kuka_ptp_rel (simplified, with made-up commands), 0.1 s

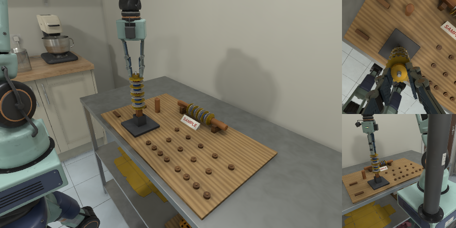R joints -38 11 -25 103 5 67 139, 445 121 271, 0 0 -100, 79 -61 0, 29. Torso joints 394. Base. Camera 92 -548 510, 54 68 -50, 79 -62 1

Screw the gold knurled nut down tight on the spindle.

PTP_REL {A1 -0.01, A2 0.01, A3 0.00, A4 -0.01, A5 0.00, A6 0.00, A7 0.09}
GRIP(40.1)
